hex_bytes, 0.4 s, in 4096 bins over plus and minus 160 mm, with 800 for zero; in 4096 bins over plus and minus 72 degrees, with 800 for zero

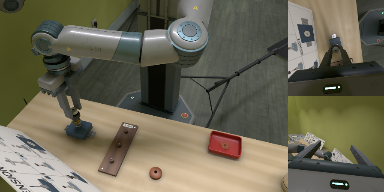R -358 75 708, 33 7 -94, -94 0 -33, 128. L -240 554 528, 0 100 0, 44 0 90, 33. Camera 1463, -2 69 73, 100 2 0

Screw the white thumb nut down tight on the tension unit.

8008008008008008000007FA8007FD7FF7FD817FFF
